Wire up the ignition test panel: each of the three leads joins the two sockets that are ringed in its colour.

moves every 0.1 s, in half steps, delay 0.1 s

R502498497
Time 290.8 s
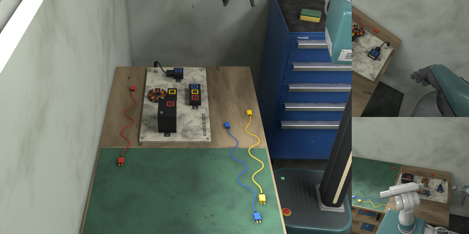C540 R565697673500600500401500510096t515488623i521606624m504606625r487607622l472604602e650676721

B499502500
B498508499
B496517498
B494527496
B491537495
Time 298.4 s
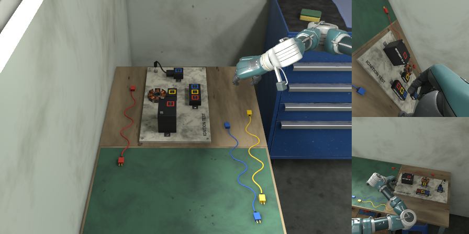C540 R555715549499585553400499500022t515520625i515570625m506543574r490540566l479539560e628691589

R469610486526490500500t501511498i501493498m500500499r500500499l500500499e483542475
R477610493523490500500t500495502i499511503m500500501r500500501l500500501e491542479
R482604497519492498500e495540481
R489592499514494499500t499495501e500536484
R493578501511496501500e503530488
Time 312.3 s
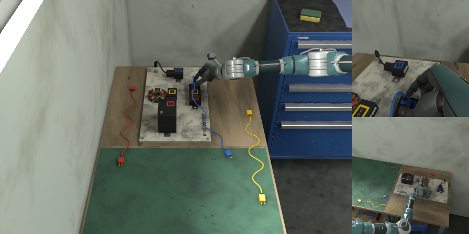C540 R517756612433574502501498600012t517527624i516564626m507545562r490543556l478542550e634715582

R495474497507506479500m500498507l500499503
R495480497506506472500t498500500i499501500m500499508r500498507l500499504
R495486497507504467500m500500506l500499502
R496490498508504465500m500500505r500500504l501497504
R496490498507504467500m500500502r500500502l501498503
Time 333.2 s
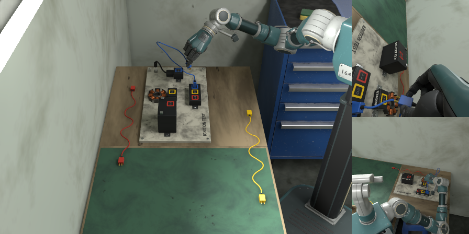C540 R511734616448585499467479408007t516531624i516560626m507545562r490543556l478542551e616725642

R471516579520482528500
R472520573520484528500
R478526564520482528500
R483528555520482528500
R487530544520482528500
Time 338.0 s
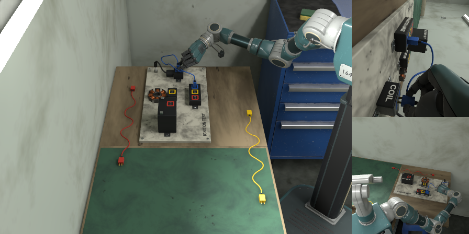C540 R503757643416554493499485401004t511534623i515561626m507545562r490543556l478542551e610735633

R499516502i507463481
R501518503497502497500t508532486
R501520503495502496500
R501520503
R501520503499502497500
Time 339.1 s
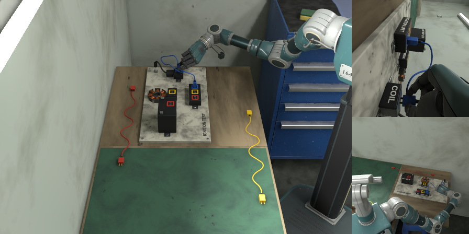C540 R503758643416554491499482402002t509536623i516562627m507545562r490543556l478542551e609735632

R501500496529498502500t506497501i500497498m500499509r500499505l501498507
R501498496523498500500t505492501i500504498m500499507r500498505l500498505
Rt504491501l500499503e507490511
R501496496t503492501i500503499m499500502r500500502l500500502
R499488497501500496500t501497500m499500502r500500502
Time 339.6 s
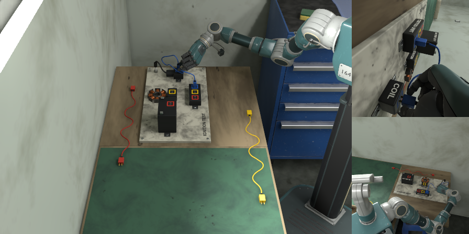C540 R503758644416554500500499400012t515528624i516566625m507544571r490541562l478539557e613734634

R498478495501498490500t499500500r500500502
R495474496500498481500i500500501m500500502r500500502l501500502
R495474496499498472500t499501500m500500502r500500502
R494478498497496465500
R494484498497494461500r500499501
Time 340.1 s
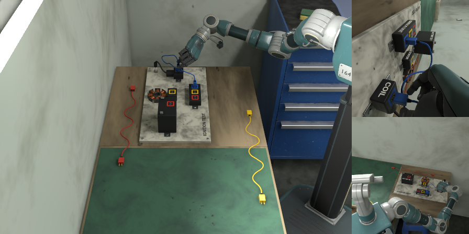C540 R502753643425566498502499400014t515527624i515567626m506544574r490541565l479539560e610728639

R494490498495496460500r500499501
R494490498495496460500
R496492499495496460500
R496492501495496460500
R494494500495498460500
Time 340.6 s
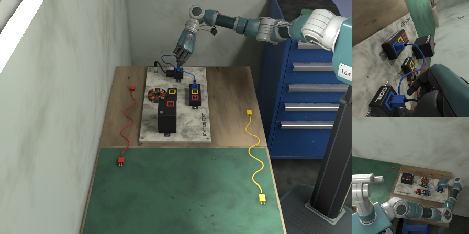C540 R501752643453588491504492400014t515527624i515567626m506544574r490540566l479539560e596715644

R494494498495498460500
R496496499497498467500
R498496499498498476500
R501496498498500487500
hold
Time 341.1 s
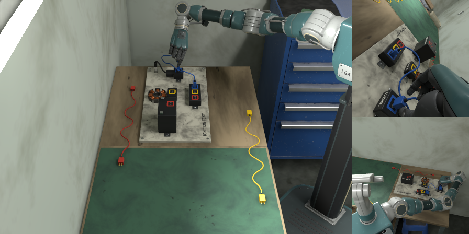C540 R501751643479597486504487401014t515527624i515567626m506544574r490540566l479539560e581704642

hold
hold
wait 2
R506500496
hold
hold
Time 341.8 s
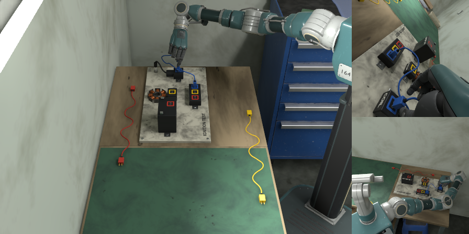C540 R501751643480597486503486401014t515527624i515567626m506544574r490540566l479539560e580703642

hold
R502498494501500498500t500503500i500496500
R500496494499500497500t500505500i500494500
Ri500493500
Rt500504500i500493499
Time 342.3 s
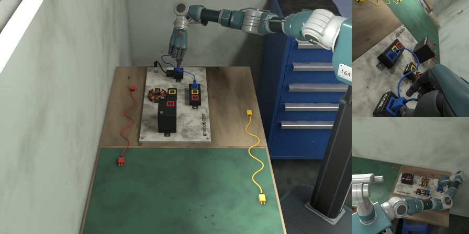C540 R501751643481597486503486401008t515530624i516563626m506544574r490540566l479539560e579703642

R503500497t500504500
Rt500504500i500498500
R505504498t500502499i500497499
R504506499t501506498i501493498m500500498r500500498l500500498
R504506499t501510497i502489496m500500497r500500497l500500497
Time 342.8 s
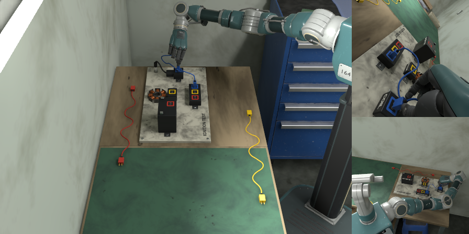C540 R501752643481597485503486401001t515534624i516557625m506544574r490540566l479539560e579703642

R504508499i502489496m500500497l501500497
R504510499m500500497r500500497l501500497
R504512499m500500497r500500497
Rm500500497l500500498
Rm500500497r500500497l500500498
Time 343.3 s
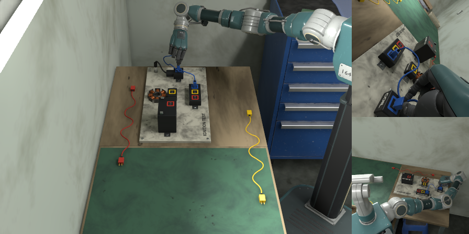C540 R501752643480597485503486401000t514537623i517554624m506544569r490540561l479539555e578703641

Rm500500497l500500498
hold
Rm500500497r500501498l500501498
R505514498
R505516498
R505522498m500501498r499501499l500501499
R505530498
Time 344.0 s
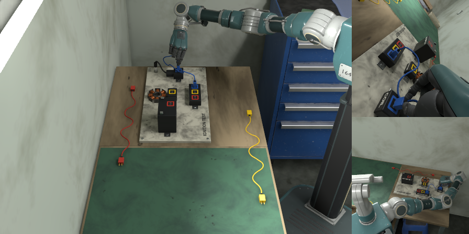C540 R501752643480597485503486401000t514537623i517554624m506544565r490541557l479540552e578703641

R505534498
R504538499r500501499l500501499
R506538500
R504532499
R504528499
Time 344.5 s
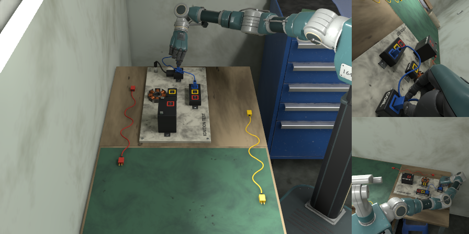C540 R501754643480597485503486401000t513538623i516555625m506545563r490542556l478542551e577703640

R505520498
R505512498
R505504498
R505500498
hold
hold
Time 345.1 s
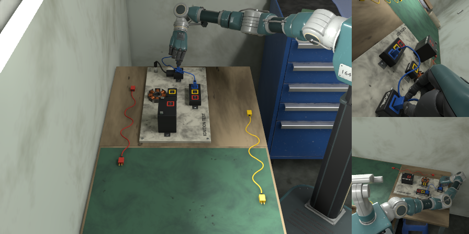C540 R501753643481597486503486401000t513538623i516555625m506545563r490542556l478542551e578703641

R503498497r500501500
R503496499t502502499i500496499m500500502r500500502l500499501
R503492499t501493500i499507500m500499504r500498506l501498505
R503484497t501487501i498514501m500499509r500498505l501497506
R505470498t501486501i499515500m500499505r500498507l501498507
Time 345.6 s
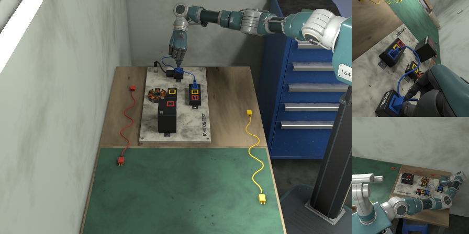C540 R501753643481597485503486401000t514537623i516556625m506545565r490542558l478541552e578703641

R507454498t500491501m500500503e501480509
R507436498i500504500m500500502r500500504l500500502e502474511
R508420496l500500501e499472510
R506414496m500500502e494472506
R506416496i500499500m500500502e490470505
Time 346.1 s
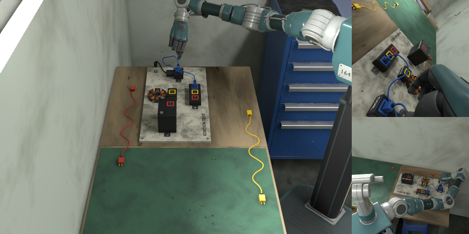C540 R501740644481597486503486401019t515523624i515571625m506544572r490540566l479539559e580699644

R503434497
R501456496m500500502
R501480496
R503492497
hold
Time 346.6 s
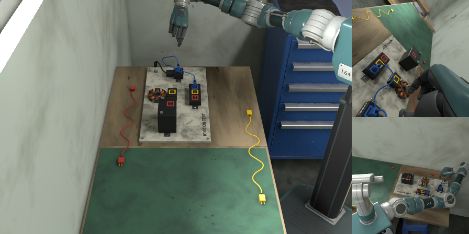C540 R501726644481597486503486401019t515523624i515570625m506544574r490540566l478539559e579695645

hold
hold
B501504496
B502514487
B505530473
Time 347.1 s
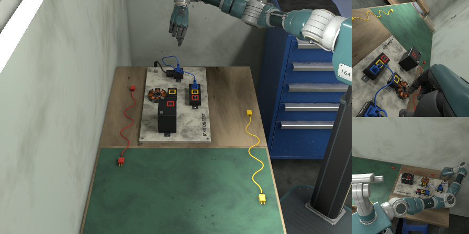C540 R502726644481597486503486401019t515523624i515570625m506544574r490540566l478539559e580695645

B507545459
B510556449
R506496493 B511561444
B512561444
B511556447
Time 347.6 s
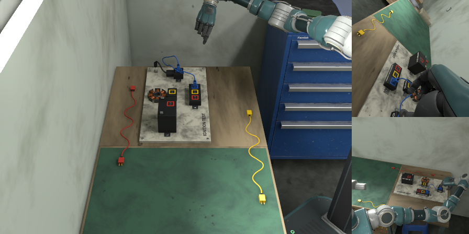C540 R533725647479597489487486402019t515523624i515570625m506544574r490540566l478539559e606696637

B509547456
B506534467
B503519482
hold
hold
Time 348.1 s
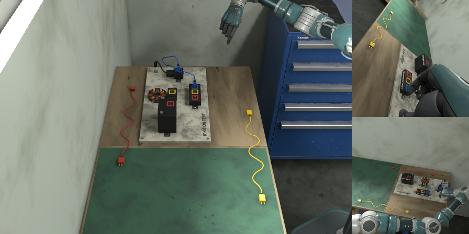C540 R555725646477597492475486404019t515523624i515570625m506544574r490540566l478539559e629695626

hold
hold
hold
hold
hold
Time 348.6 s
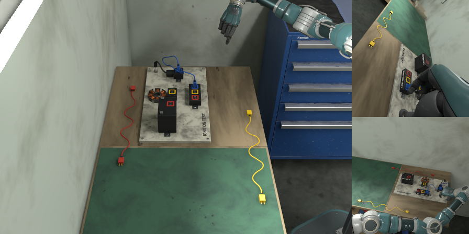C540 R554726647478597492475486404019t515523624i515570625m506544574r490540566l478539559e629695626

hold
hold
hold
R504498490502504500500
R505496482504510502500
R510496468506520502500
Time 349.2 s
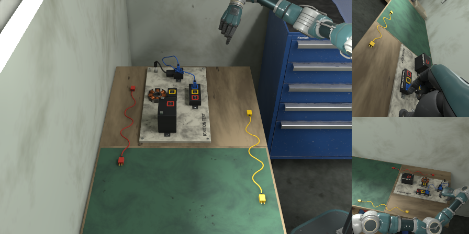C540 R555726647478597492474486404019t515523624i515570625m506544574r490540566l478539559e630696626

R512496455508528502500
R515498443510532504500
R515500433512534507500
R518504423512536505500
R518506415512536505500e569538483
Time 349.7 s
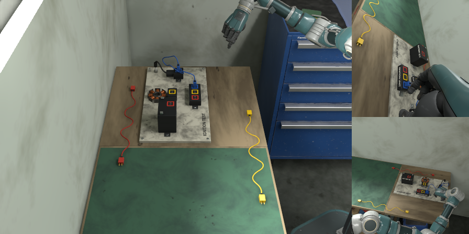C540 R557725636475597506453493412019t515523624i515570625m506544574r490540566l478539559e645708624

R519508407512536505500
R521512401510536506500
R521516397510536506500
R523520397510536504500
R521524397512534503500
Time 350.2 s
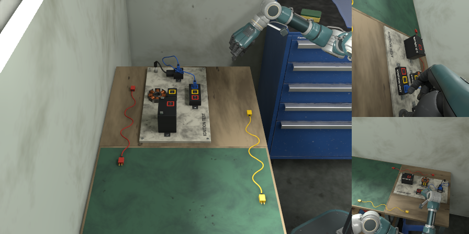C540 R561728614476594524427499432019t515523624i515570625m506544574r490540566l478539559e661716619

R521528399512534505500
R521532401512536505500
R521536405512538505500
R518540413512536505500
R514546423512536505500
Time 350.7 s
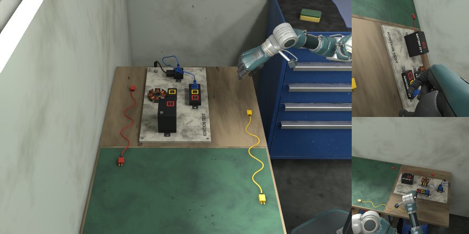C540 R567735590484590541409503458019t515523624i515570625m506544574r490540566l478539559e662721616

R511554432512536505500
R513556441512538505500
R512560453512536505500
R510562462512532505500
R507560476510526503500
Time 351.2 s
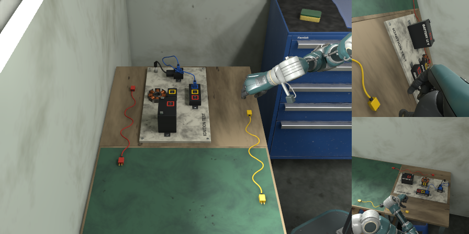C540 R570748574495584554401502489019t515523624i515570625m506544574r490540566l478539559e647728611

R507554486506522502500
R504540494504516502500
R502526498
R502512500502504500500
R502504500
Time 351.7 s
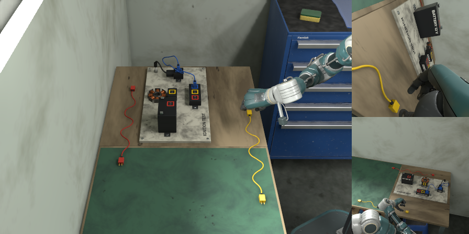C540 R571760570503581558400500506019t515523624i515570625m506544574r490540566l478539559e645736604

hold
hold
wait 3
R500500500
R500500502
hold
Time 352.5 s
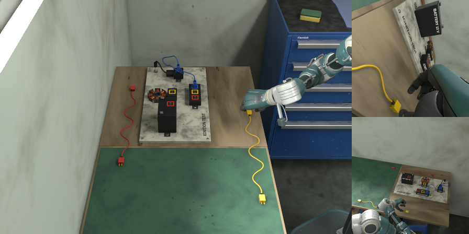C540 R571760571504581559400500507019t515523624i515570625m506544574r490540566l478539559e645736604

hold
hold
R502504504500498500500
R503512512500496500500
R507522520500496500500
R507530522500496500500
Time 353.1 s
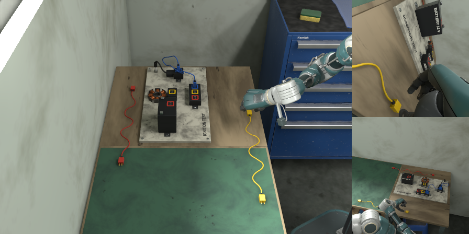C540 R571761572503581559400500506019t515523624i515570625m506544574r490540566l478539559e647735605

R505532518500496500500
R501530510
R502524502
R502516500e504496504
R502508500
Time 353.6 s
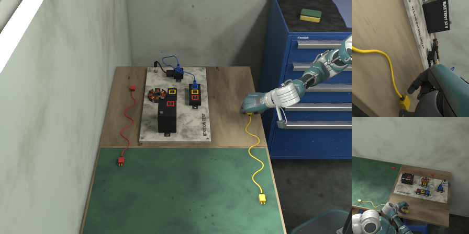C540 R572769576502581559400500503019t515523624i515570625m506544574r490540566l478539559e652733607

hold
hold
R500500498t501505500i500496500
R498500500498502500500
Ri500495500
Rt501505500i500495500
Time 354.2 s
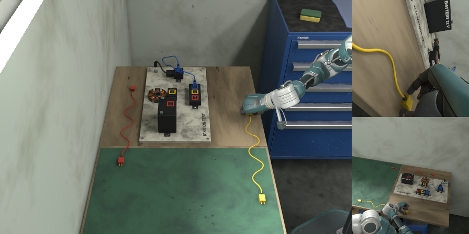C540 R572770576502581559400500503015t514526624i515568625m506544574r490540566l478539559e652732608

Ri500495500
Rt501505500i501495500
Rt501505500i501494500
Rt501505500i501494500
Rt500501499i500497499
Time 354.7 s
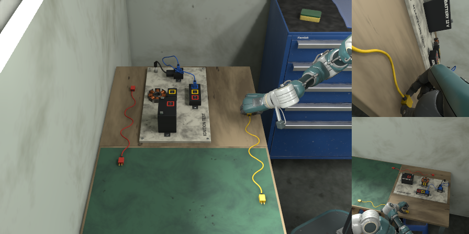C540 R571770577502581558400500504008t515531625i515563626m506544574r490540566l478539559e652732607

R502498500t501509497i502490496m500500499r500500499l500500499
R502490500t502518494i503481493m500500497r500500497l501500497
R500474500498502504500t503522492i504479492
R496458502496506506500t502515496i502487496m500500497r500500497l501501497
R494452504492510510500t501512497i501490497m500500497r500500497l501501497
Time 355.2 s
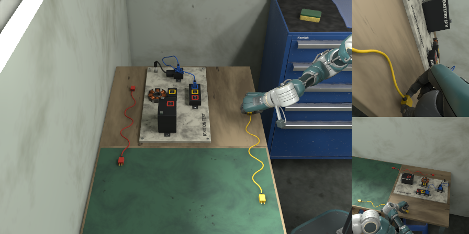C540 R571767577502582558400499504005t515532624i516560625m507544572r490540564l479539557e652732608

R490456507485514515500m500500497
R487462511481520521500m500500497r500500497l500500498
R485468513479522523500m500500497r500500497l500500498
R483470513479522523500e517512489
R481474515479520523500m500500497r500501498l500501498
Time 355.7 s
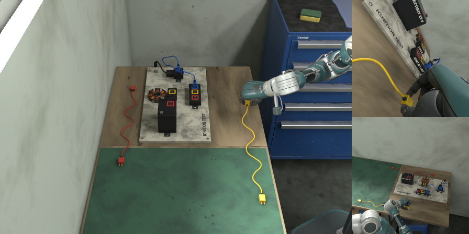C540 R568758579497588547403487519006t515532624i515561625m507544568r490540559l479540554e655734605

R479474517479520523500
R475476519479522523500m500500497r500501498
R473476521479522523500
R473478521479522523500m500501498r499501499l500501499
R473480523479522521500
